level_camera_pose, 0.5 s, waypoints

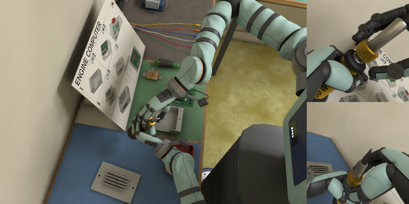R 42 743 366, -23 93 -28, -86 -33 -40, 37, tips 12 15 104, 18 64 105, 4 64 105. L 10 780 410, -20 -13 97, 96 15 22, 0, tips 12 -40 101, 17 -35 102, 3 -37 102. Base. Camera 1736, 6 86 50, 100 -6 0
R510686341477593472414467460037t500500500i500500500m500500500 L503695352480487597596515522000t500500500i500500500m500500500 B500500500

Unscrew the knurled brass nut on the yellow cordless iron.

R510686342446580472418459539028t501506500i500496500m500495500 Lt515471479i497526480m502509494
